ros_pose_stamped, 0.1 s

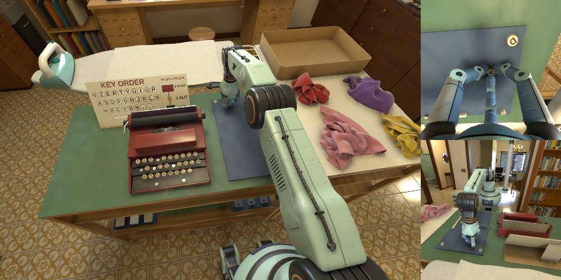R 686 25 845, 0 0 -100, 84 -54 0, 13, tips 0 -14 147, 13 7 147, -13 7 147. Base. Head -8 56. Camera 43 200 1515, 55 -8 -83, -14 -99 0
pose: {position: {x: 0.6858, y: 0.0249, z: 0.8454}, orientation: {x: 0.877, y: 0.480, z: -0.002, w: 0.001}}
gripper: {position: 0.0128}
thumb: {thumb_x: 0.0000, thumb_y: -0.0138, thumb_z: 0.1470}
index: {index_x: 0.0125, index_y: 0.0073, index_z: 0.1471}
middle: {middle_x: -0.0130, middle_y: 0.0074, middle_z: 0.1466}
base: {forward: 0.0000, left: 0.0000, turn_left: 0.000}
head: {pan: -0.138, tilt: 0.980}

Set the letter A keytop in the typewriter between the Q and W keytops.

pose: {position: {x: 0.6858, y: 0.0249, z: 0.8509}, orientation: {x: 0.877, y: 0.480, z: -0.002, w: 0.001}}
gripper: {position: 0.0000}
thumb: {thumb_x: 0.0000, thumb_y: -0.0122, thumb_z: 0.1462}
index: {index_x: 0.0091, index_y: 0.0057, index_z: 0.1457}
middle: {middle_x: -0.0102, middle_y: 0.0065, middle_z: 0.1453}
base: {forward: 0.0002, left: 0.0002, turn_left: 0.000}
head: {pan: -0.138, tilt: 0.978}
